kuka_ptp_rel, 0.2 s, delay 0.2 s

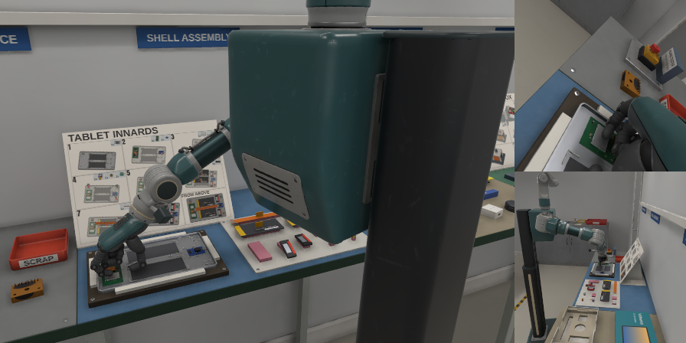R joints 76 11 -115 83 74 -24 6, 478 164 13, 1 2 -100, 26 97 2, 19, tips 17 22 107, 17 70 109, 6 44 71, -10 41 63, -21 40 56. Torso joints 759. Base. Camera -290 382 530, 74 -57 -35, -61 -79 0

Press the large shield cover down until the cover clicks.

PTP_REL {A1 0.07, A2 0.12, A3 0.12, A4 0.33, A5 -0.39, A6 -0.18, A7 0.38}
GRIP(21.2)
SET_index({index_x 0.3, index_y -0.6, index_z -1.4})
